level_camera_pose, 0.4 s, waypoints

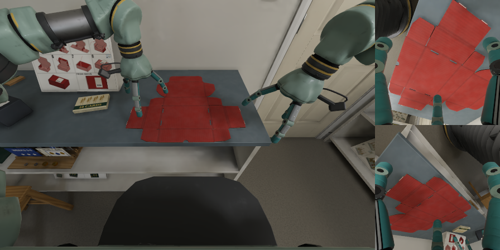R 246 311 301, -26 97 0, -91 -25 -34, 142, tips 0 -82 147, 71 41 147, -71 41 147. L -155 319 411, 0 100 0, -87 0 50, 142, tips 0 82 147, 71 -41 147, -71 -41 147. Base. Head 0 49. Camera 1273, 0 75 66, 100 0 0
R562578325474597500409475466142t500500500i500500500m500500500 L461580353500600500413500550142t500500500i500500500m500500500 B500500500 E500500

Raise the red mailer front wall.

R559578333474597500409476466131t500510500i491495500m508495500 L461580353500600500414500550131t500490500i491505500m509505500 B500499500
